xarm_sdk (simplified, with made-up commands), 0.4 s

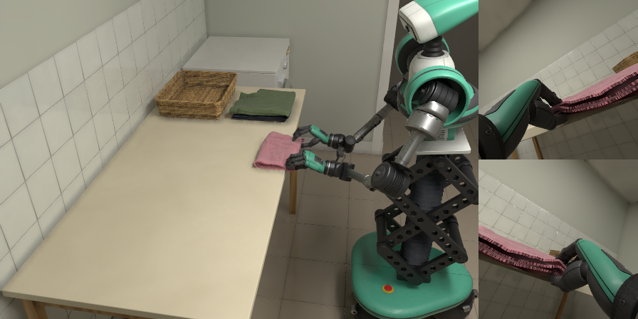R 508 -125 12, 88 5 -46, 47 -16 87, 18, tips 16 27 124, 21 59 126, 4 61 125, -13 56 122, -28 61 110. L 514 68 15, 88 -9 -46, -47 -11 -88, 12, tips 16 -29 126, 22 -55 127, 4 -58 127, -13 -52 123, -28 -60 109. Base. Camera 353 1731 1046, 19 -84 -52, -98 -19 -4
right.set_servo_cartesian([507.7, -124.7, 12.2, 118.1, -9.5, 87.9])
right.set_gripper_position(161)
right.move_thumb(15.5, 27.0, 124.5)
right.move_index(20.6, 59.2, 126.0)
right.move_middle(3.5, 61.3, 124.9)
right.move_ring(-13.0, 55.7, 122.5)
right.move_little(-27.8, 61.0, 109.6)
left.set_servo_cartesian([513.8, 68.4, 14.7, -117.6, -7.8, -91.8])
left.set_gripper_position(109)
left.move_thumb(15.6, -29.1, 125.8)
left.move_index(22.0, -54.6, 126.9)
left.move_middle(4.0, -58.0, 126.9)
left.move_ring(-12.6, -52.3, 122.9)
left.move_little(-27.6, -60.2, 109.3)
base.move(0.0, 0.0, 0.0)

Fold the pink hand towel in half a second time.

right.set_servo_cartesian([508.4, -124.9, 10.9, 118.2, -9.5, 87.9])
right.set_gripper_position(26)
right.move_thumb(15.4, 28.8, 124.1)
right.move_index(20.7, 48.7, 125.5)
right.move_middle(3.6, 62.1, 125.7)
right.move_ring(-12.2, 51.2, 121.6)
right.move_little(-28.0, 51.2, 108.7)
left.set_servo_cartesian([514.0, 68.5, 11.9, -117.6, -7.8, -91.8])
left.set_gripper_position(0)
left.move_thumb(17.6, -56.8, 115.5)
left.move_index(19.7, -37.3, 119.8)
left.move_middle(4.0, -46.0, 122.9)
left.move_ring(-11.7, -45.3, 120.3)
left.move_little(-27.9, -49.9, 109.5)
base.move(-0.2, 0.0, 0.0)
